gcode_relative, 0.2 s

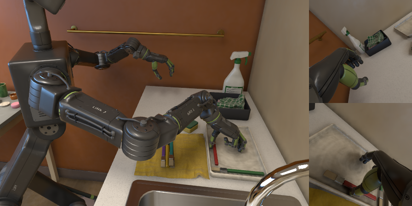R 625 -317 936, 3 -2 -100, 90 -43 3, 89, tips 15 -5 124, 24 99 125, 6 98 125, -10 40 66, -22 39 60. L 543 139 1067, 33 -10 -94, -89 29 -35, 41, tips 15 -19 124, 21 -75 125, 4 -75 125, -13 -76 122, -28 -77 109. Base. Camera 156 -904 1483, 27 85 -46, 95 -30 0

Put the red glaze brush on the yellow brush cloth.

T1 G91 G1 X-0.1 Y0.7 Z-3.0 A0.0 B0.0 C0.0 S88.4
T2 G91 G1 X0.0 Y0.0 Z0.0 A0.0 B0.0 C0.0 S40.9
